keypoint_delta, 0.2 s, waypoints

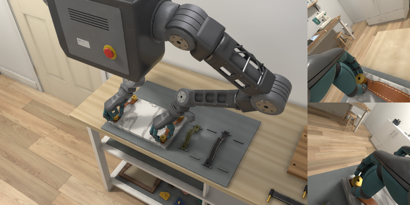R -19 1040 888, 0 100 1, -99 0 -13, 29, tips 15 25 124, 24 69 125, 6 69 125, -10 42 59. L -237 1040 1024, 0 100 0, 94 0 33, 27, tips 17 -25 124, 23 -67 125, 7 -67 125, -11 -42 56. Base. Camera 1094, -4 69 73, 100 6 0

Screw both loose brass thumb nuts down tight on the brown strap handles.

R500500501491500524505499470t500500500i500500500m500500500r500499505 L497500501492499523515500475t500499500i500498500m500498500r500501503 B500500500
